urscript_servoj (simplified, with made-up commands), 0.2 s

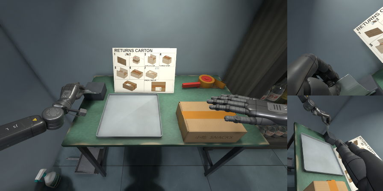R joints 50 100 -50 126 139 -42 -57, 344 -272 1011, 16 30 -94, 44 83 34, 29, tips 55 104 75, 27 143 97, 4 154 102, -18 145 98, -40 123 85. L joints 51 70 -72 105 -33 -40 111, 584 366 913, 74 3 -68, -67 -3 -74, 0, tips 15 -48 121, 21 -57 125, 4 -58 124, -12 -54 120, -27 -57 109. Torso joints 270. Base. Head 3 41. Camera 105 5 1364, 72 4 -69, 6 -100 0
right: servoj([0.8812, 1.7482, -0.8648, 2.1974, 2.4293, -0.7266, -0.9904])
right: rq_move(177)
right: set_thumb([0.055, 0.104, 0.075])
right: set_index([0.027, 0.143, 0.097])
right: set_middle([0.004, 0.154, 0.102])
right: set_ring([-0.018, 0.145, 0.098])
right: set_little([-0.040, 0.123, 0.085])
left: servoj([0.8839, 1.2234, -1.2514, 1.8406, -0.5680, -0.6936, 1.9345])
left: rq_move(255)
left: set_thumb([0.015, -0.048, 0.121])
left: set_index([0.021, -0.057, 0.125])
left: set_middle([0.004, -0.058, 0.124])
left: set_ring([-0.012, -0.054, 0.120])
left: set_little([-0.027, -0.057, 0.109])
set_torso([0.270])
set_base([0.000, 0.000, 0.0000])
set_head([0.0585, 0.7087])

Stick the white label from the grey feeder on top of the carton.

right: set_thumb([0.055, 0.104, 0.074])
right: set_index([0.027, 0.142, 0.098])
right: set_middle([0.004, 0.153, 0.103])
right: set_ring([-0.018, 0.144, 0.098])
left: servoj([0.8606, 1.2874, -1.2048, 1.9364, -0.6351, -0.7443, 1.9769])
left: set_thumb([0.018, -0.067, 0.111])
left: set_index([0.020, -0.042, 0.119])
left: set_middle([0.004, -0.052, 0.121])
left: set_little([-0.027, -0.056, 0.109])
set_base([0.000, 0.000, 0.0004])
